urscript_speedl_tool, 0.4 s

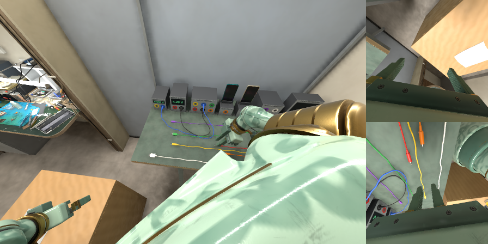R 178 537 305, -42 91 -1, 1 0 -100, 22. L -398 517 30, -19 91 36, -88 1 -48, 110. Base. Head -40 51. Camera 661, 0 78 63, 100 0 0

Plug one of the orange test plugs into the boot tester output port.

speedl(in_tool([0.001, 0.000, 0.000, 0.00, 0.00, 0.00]), a=5) # right
rq_move(204) # right
speedl(in_tool([0.000, 0.000, 0.000, 0.00, 0.00, 0.00]), a=5) # left
rq_move(0) # left
set_base([-0.045, -0.074, -0.306])
set_head([0.00, 0.00])
